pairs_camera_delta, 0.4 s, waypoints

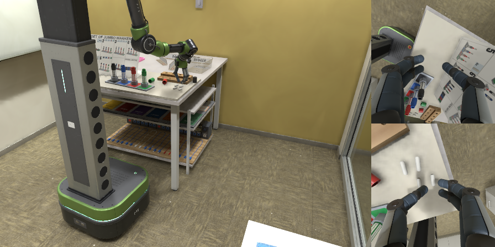R -31 -280 1903, -1 89 45, 77 30 -57, 20, tips 0 -19 145, 12 18 146, -12 17 146. L -715 -502 2007, -2 89 45, 3 -45 89, 36, tips 0 27 145, 12 -26 147, -12 -26 147. Base. Camera 1437, 2 -89 -45

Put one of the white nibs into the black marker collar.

R: position x=-1 y=+46 z=+22 rotation rx=+0.5 ry=-0.6 rz=+0.2 grip=+1 index index_x=+0 index_y=+0 index_z=+0 middle middle_x=+0 middle_y=+0 middle_z=+0 | L: position x=-1 y=+9 z=+5 rotation rx=+0.1 ry=+0.0 rz=+0.0 grip=-1 thumb thumb_x=+0 thumb_y=+0 thumb_z=+0 index index_x=+0 index_y=+0 index_z=+0 middle middle_x=+0 middle_y=+0 middle_z=+0 | base forward=+0 left=+0 turn_left=+0.0
